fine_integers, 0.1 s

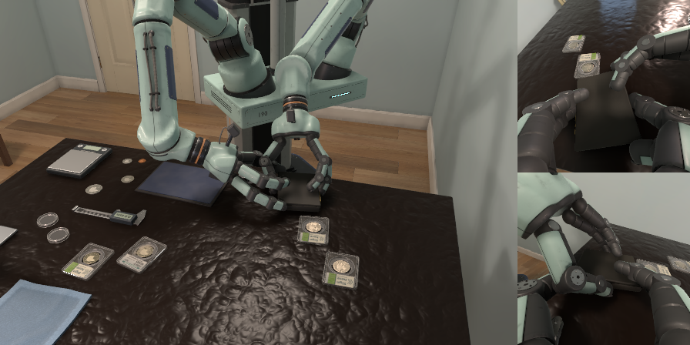R 602 -363 38, 45 79 -41, 88 -46 10, 90, tips 0 -60 177, 15 26 175, -15 78 177. L 627 -331 31, 64 -36 -68, -57 -82 -10, 74, tips 0 52 176, 15 -33 176, -15 -56 178. Camera 1291 -774 590, -74 39 -55, 47 88 -1
60200,-36281,3824,-19148,-12500,-13204,8979,0,-6015,17687,1517,2581,17484,-1517,7846,17695,62726,-33081,3072,26065,-8811,11828,7373,0,5191,17582,1517,-3314,17612,-1517,-5550,17820

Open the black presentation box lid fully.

60285,-36377,4156,-19159,-12506,-13276,7506,0,-3019,17334,1517,2633,17463,-1517,3732,17771,62594,-32977,2424,26179,-8935,11820,5656,0,2591,17232,1517,-2464,17462,-1517,-2150,17270
